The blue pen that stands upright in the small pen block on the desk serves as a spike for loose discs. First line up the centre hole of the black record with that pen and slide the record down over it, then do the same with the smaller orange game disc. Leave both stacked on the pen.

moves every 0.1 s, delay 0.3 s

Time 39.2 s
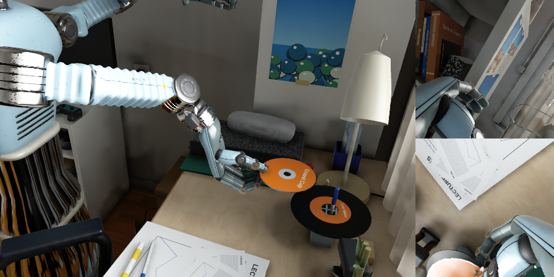C531 R529620412599502484498600497000t516577626i524590627m506589627r489590623l472593606e425558390 L501549508529535411405503470108t516477626i525345627m506345627r489344622l472344603e421565599

Re499506495 L501513500e508524498
Re500508495 L500517500e509528497
Re500507495 L500517500e510529497
R499499500e500510494 L500519499e510530497
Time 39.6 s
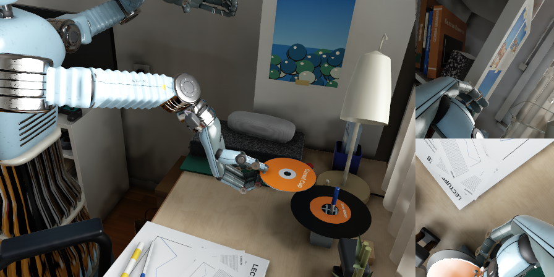C531 R528620412599502485498600498000t516577626i524590627m506589627r489590623l472593606e425560389 L501554508529535411405503470108t516477626i525345627m506345627r489344622l472344603e425574598

R500498499e500510494 L500519499e510530496
Re501509495 L499520500500500500500e510531496
Re501511495 L499522500e510532496
Re501512494 L500522500e510532496
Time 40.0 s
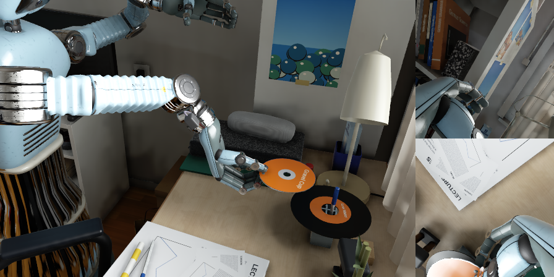C531 R528620412599502484498600498000t516577626i524590627m506589627r489590623l472593606e425564386 L502562508529535411405503470108t516477626i525345627m506345627r489344622l472344603e429587597

Re501513494 L500521500e510531496
Re502513495 L500521499e511531495
Rt500507498m500496498e502512495 L500521499e510530496
Re502513495 L499520500e509529496
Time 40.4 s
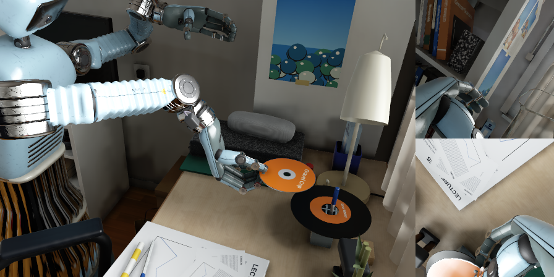C531 R528620412599502484498600498000t516577626i524590627m506589627r489590623l472593606e425568384 L502572508529535411405503470108t516477626i525345627m506345627r489344622l472344603e433601595

R500500500e502513495 L499520500e509527496
Re502513496 L499518500e510526496
R500500500e503514496 L499517500e511524496
R500500500e502513496 L500515500e510522496
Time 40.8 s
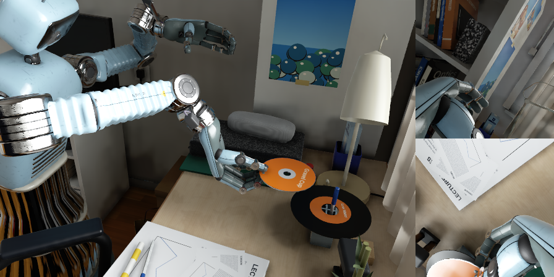C531 R528620412599502485498600498000t516576626i524590627m507589627r489590623l472593606e426574382 L502581508529535411405503470108t516477626i525345627m506345627r489344622l472344603e437614593

Re502510497 L499513500e508519496
Re502508498 L498511500e506516497
R500501500e502508498 L499509500e505513498
Re502507498 L500507500e505511498
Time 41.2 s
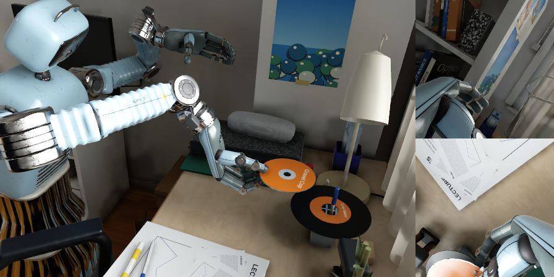C531 R528620412599502485498600498000t516576626i524590627m507589627r489590623l472593606e427580380 L502589508529535411405503470108t516477626i525345627m506345627r489344622l472344603e442625592

L499505500e504509498
R500500500 Le504507498
L499501500
R500501500501500500500
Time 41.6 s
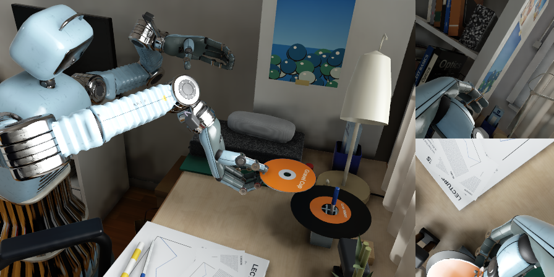C531 R528620412599502484498600498000t516576626i524590627m507589627r489590623l472593606e428583379 L501592508529535411405503470108t516477626i525345627m506345627r489344622l472344603e444631590

hold
hold
R510501498 L500500500
R521502497499499500500
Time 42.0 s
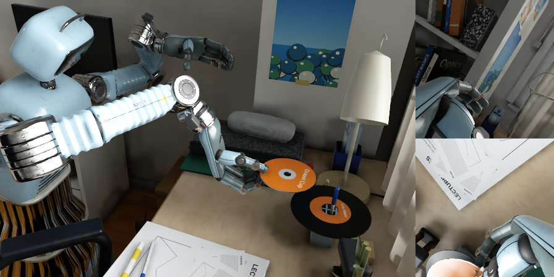C531 R529620412599502484498600498000t516576626i524590627m507589627r489590623l472593606e428584379 L501593508529535411405503470108t516477626i525345627m506345627r489344622l472344603e445632590

R533504496
R540504494499499500500
R540504494499499500500
R534503495
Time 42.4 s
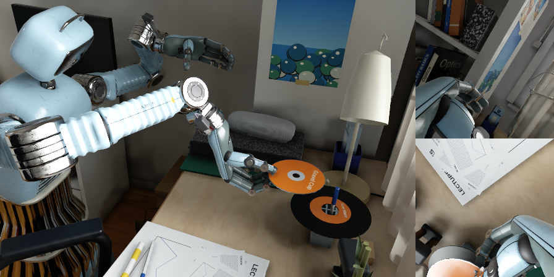C531 R535621411599502485498600498000t516576626i524590627m507589627r489590623l472593606e431585381 L501593508529535411405503470108t516477626i525345627m506345627r489344622l472344603e445632590

R527503497e517506520
R520503498e512504516
R511502498
R503500499
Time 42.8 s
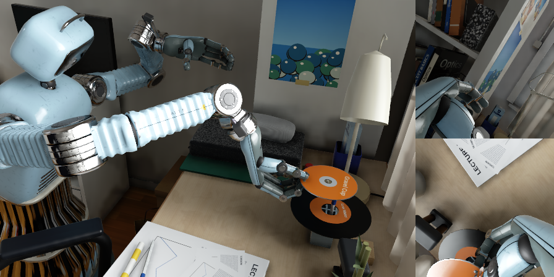C531 R551622409599503486497600497000t516576626i524590627m507589627r489590623l472593606e441590390 L501593508529535411405503470108t516477626i525345627m506345627r489344622l472344603e445632590

hold
hold
R499498499500500504500
R499496499500500508500
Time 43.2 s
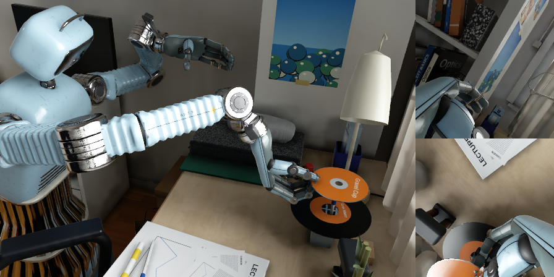C531 R555623408599502486497600497000t516576626i524590627m507589627r489590623l472593606e444591395 L501593508529535411405503470108t516477626i525345627m506345627r489344622l472344603e445632590

R499495500501500509500
R499497501501500509500
R499501500
R499505500
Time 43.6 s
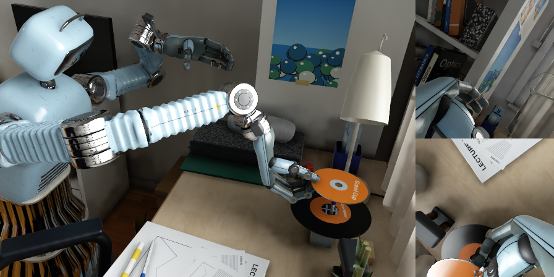C531 R555623408599510486490599497000t516576626i524590627m507589627r489590623l472593606e446590398 L501593508529535411405503470108t516477626i525345627m506345627r489344622l472344603e445632590

R499508499
R500508500500500500500
hold
Rt502507497m499495497r500499499
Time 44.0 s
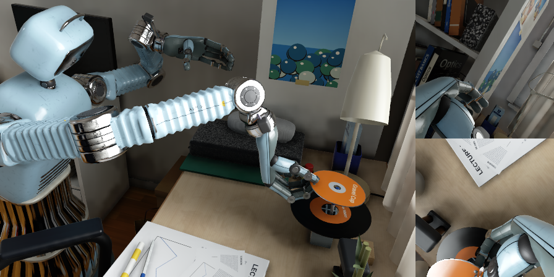C531 R555624408598516486483599498000t516576626i524590627m507589627r489590623l472593606e448591402 L501593508529535411405503470108t516477626i525345627m506345627r489344622l472344603e445632590

hold
hold
R500502499500500504500
R501505499501500508500
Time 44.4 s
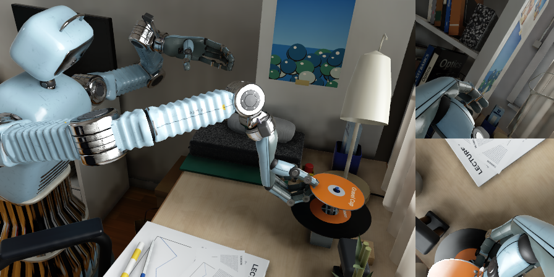C531 R555626408598516486483599498000t516576626i524590627m506589626r489589622l472593606e448592402 L501593508529535411405503470108t516477626i525345627m506345627r489344622l472344603e445632590

R502506500501500509500
R501506500501500508500t500505498i499496498m500497498
Rt500502500i500499500m500499500
Rt500500501i500501500m500501500r500501500l500501500
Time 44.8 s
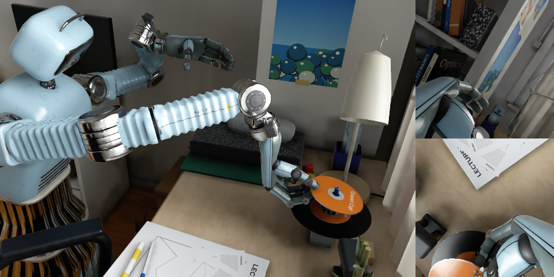C531 R555628408596524487476597499000t516576626i524590627m506589626r489589622l472593606e450593406 L501593508529535411405503470108t516477626i525345627m506345627r489344622l472344603e445632590

Rt500498500i500503500m500503500r500503500l500503500
R499500500l500503500
Rr500502500
Rt500499499
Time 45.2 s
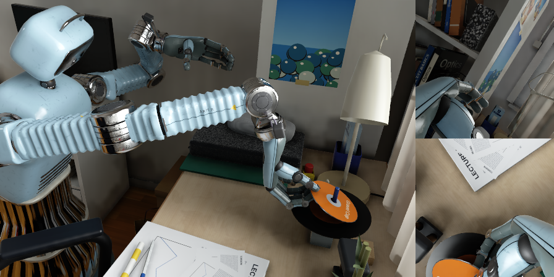C531 R555629408595529487470595500000t516575627i524591627m506590627r489590622l472593606e454594416 L501593508529535411405503470108t516477626i525345627m506345627r489344622l472344603e445632590

Rt500498501i500509501m500509501r500509500l500509500
Rt500500501i501510501m500510501r500511500l500510500
Rt500503499r500509500l500509500
Rt500503499m500504500
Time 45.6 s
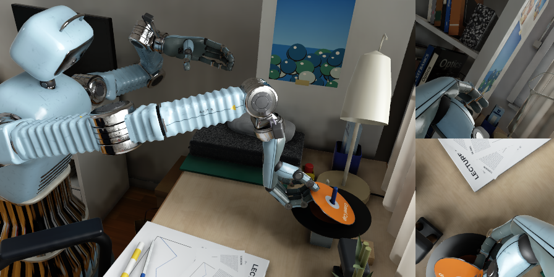C531 R555629408595529487470596499003t516574626i524593627m506592626r489593622l472596606e454594415 L501593508529535411405503470108t516477626i525345627m506345627r489344622l472344603e445632590

Rr500502500
Ri500501500
hold
hold
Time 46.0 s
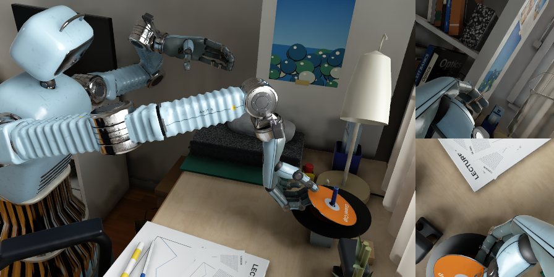C531 R555629408595529487470596499011t516575626i525602628m506603627r489603622l472607607e454594415 L501593508529535411405503470108t516477626i525345627m506345627r489344622l472344603e445632590

R491497501
R482496502
R477494502
R475493503t500496501i500506500m501506500r500506500l500506500e482486470
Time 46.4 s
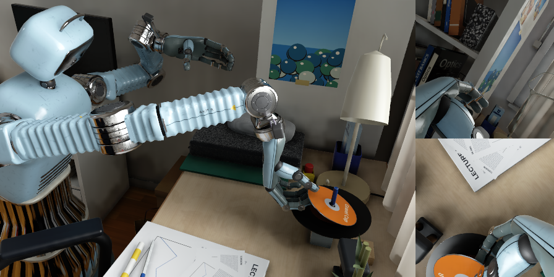C531 R555629408595529487470596499011t516575626i525603628m506603627r489604622l472607606e454594415 L501593508529535411405503470108t516477626i525345627m506345627r489344622l472344603e445632590

R467486505501500498500t500487502i500518499m500516500r500518500l501516500
R457479505502501495500t501475502i500526500m500521501r500526500l501521500
R451473506502500494500i500521500m500519501r500521500l501517499
R449473506502500494500t500487500m500514500
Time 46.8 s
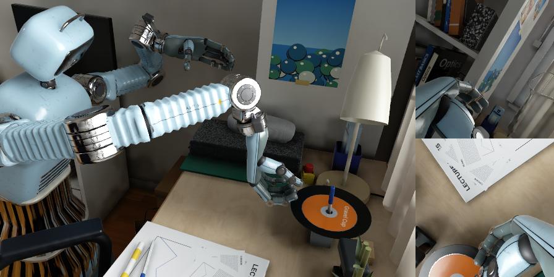C531 R545626409595528487471596499018t516573627i525607628m506607627r489608622l472611607e447589400 L501593508529535411405503470108t516477626i525345627m506345627r489344622l472344603e445632590

R457477506502500495500t500495499m500507499l500507499
R469483503501500497500t500497498l499505500
R484491502501500499500e488493494
hold
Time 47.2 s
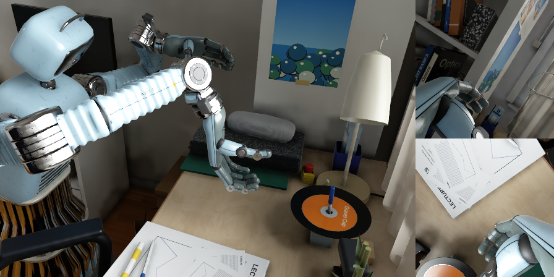C531 R522614412597518486482598502067t516548629i525632628m506632628r488633622l473632606e428581381 L501593508529535411405503470108t516477626i525345627m506345627r489344622l472344603e445632590

hold
R500499500
hold
hold
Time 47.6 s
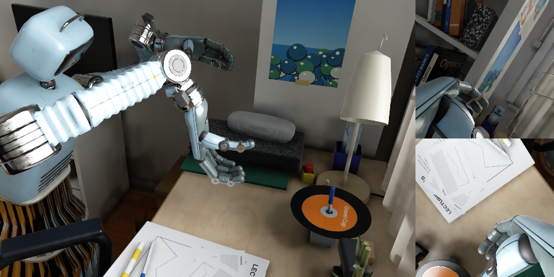C531 R518612413598517487483599502069t516546628i525632628m506632627r488633622l472636606e424580379 L501593508529535411405503470108t516477626i525345627m506345627r489344622l472344603e445632590

hold
hold
hold
hold
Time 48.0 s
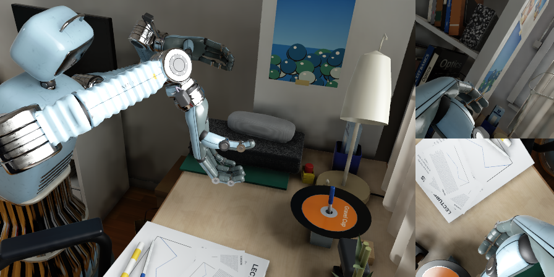C531 R518612413598517487483598503069t516546628i525632628m506632627r488633622l472636606e425580379 L501593508529535411405503470108t516477626i525345627m506345627r489344622l472344603e445632590

hold
hold
hold
hold
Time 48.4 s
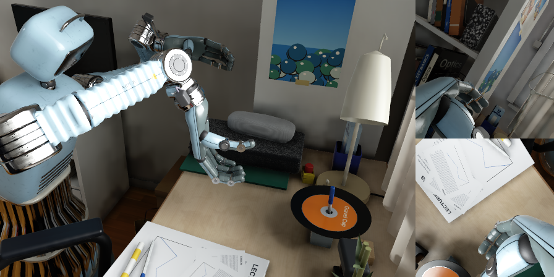C531 R518612413598517487483598503069t516546628i525632628m506632627r488633622l472636606e425580379 L501593508529535411405503470108t516477626i525345627m506345627r489344622l472344603e445632590

hold
hold
hold
hold
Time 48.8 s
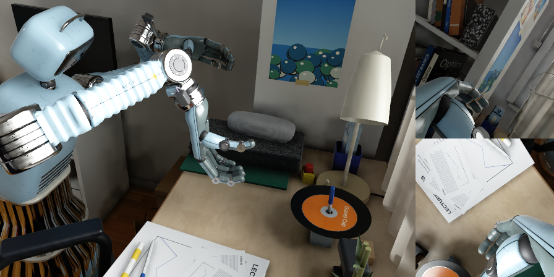C531 R518612413598517487483598503069t516546628i525632628m506632627r488633622l472636606e425580379 L501593508529535411405503470108t516477626i525345627m506345627r489344622l472344603e445632590

done
